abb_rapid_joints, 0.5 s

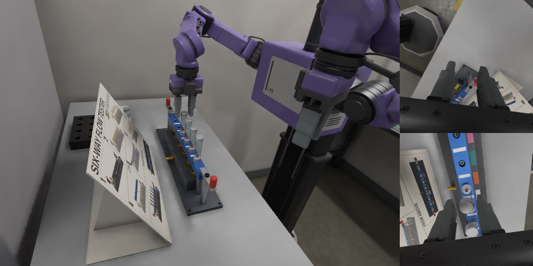R joints 117 25 71 96 -37 -98 9, 484 -55 194, 0 0 -100, -100 8 0, 34. L joints 158 70 50 112 -11 -134 17, 398 330 327, 0 0 -100, 95 31 0, 36. Torso joints 760. Base. Camera 749 561 534, -40 -75 -53, -90 42 10
T_ROB_R: MoveAbsJ [116.7,25.4,71.3,96.1,-36.7,-98.1,9.3], vmax, fine, tool0;
T_ROB_R: g_MoveTo 34.4;
T_ROB_L: MoveAbsJ [157.7,69.5,50.3,112.2,-11.4,-134.2,16.7], vmax, fine, tool0;
T_ROB_L: g_MoveTo 35.7;
Set_torso [759.8];
Set_base [0.0,0.0,0.0];

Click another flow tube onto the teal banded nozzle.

T_ROB_R: MoveAbsJ [118.5,29.8,70.7,92.7,-33.8,-102.6,4.0], vmax, fine, tool0;
T_ROB_R: g_MoveTo 40.4;
T_ROB_L: MoveAbsJ [157.6,69.3,50.4,112.1,-11.4,-134.1,16.6], vmax, fine, tool0;
